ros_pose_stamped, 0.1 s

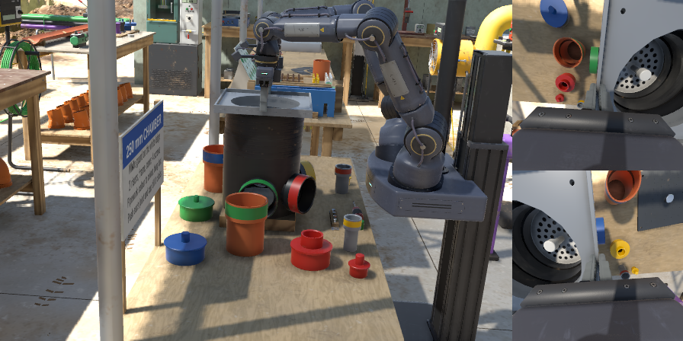R 522 -145 1060, 1 -1 -100, -1 -100 1, 6. L 525 139 1060, 1 0 -100, -1 -100 0, 6. Base. Camera 467 1897 1420, 4 -95 -30, -100 -5 4
right_pose: {position: {x: 0.5224, y: -0.1452, z: 1.0605}, orientation: {x: 1.000, y: -0.007, z: 0.006, w: 0.004}}
right_gripper: {position: 0.0056}
left_pose: {position: {x: 0.5250, y: 0.1387, z: 1.0602}, orientation: {x: 1.000, y: -0.006, z: 0.006, w: 0.001}}
left_gripper: {position: 0.0056}
base: {forward: 0.0000, left: 0.0000, turn_left: 0.000}

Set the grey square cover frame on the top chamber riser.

right_pose: {position: {x: 0.5216, y: -0.1447, z: 1.0578}, orientation: {x: 1.000, y: -0.007, z: -0.007, w: 0.004}}
right_gripper: {position: 0.0246}
left_pose: {position: {x: 0.5241, y: 0.1393, z: 1.0575}, orientation: {x: 1.000, y: -0.006, z: -0.003, w: 0.002}}
left_gripper: {position: 0.0246}
base: {forward: 0.0001, left: 0.0001, turn_left: 0.001}
